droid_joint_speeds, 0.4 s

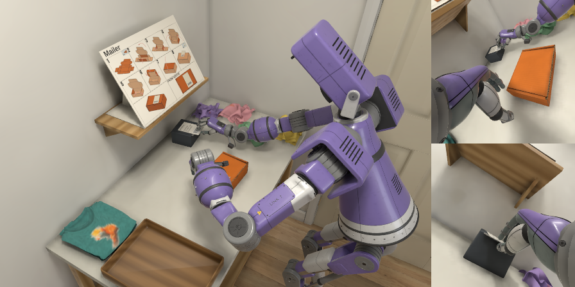R joints 74 11 -71 35 -101 -29 162, 753 -69 860, 79 22 -57, 55 14 82, 8, tips 15 36 125, 21 59 126, 4 59 125, -13 59 122. L joints 57 59 -35 108 70 -63 -6, 496 236 922, 0 0 -100, -77 64 0, 60, tips 15 -9 124, 21 -85 125, 4 -84 126, -12 -85 122. Torso joints 450. Base. Camera -99 953 1875, 46 -62 -64, -80 -60 1

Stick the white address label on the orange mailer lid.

[0.00, -0.01, -0.01, -0.01, 0.00, 0.00, 0.01, 1.00, 0.000, 0.007, -0.002, 0.000, -0.009, -0.001, 0.000, -0.004, 0.001, 0.000, -0.017, 0.000, 0.00, 0.00, 0.00, -0.01, 0.00, 0.00, 0.00, 0.37, 0.000, 0.000, 0.000, 0.000, 0.000, 0.000, 0.000, 0.000, 0.000, 0.000, 0.000, 0.000, 0.000, 0.000, 0.000, 0.000]
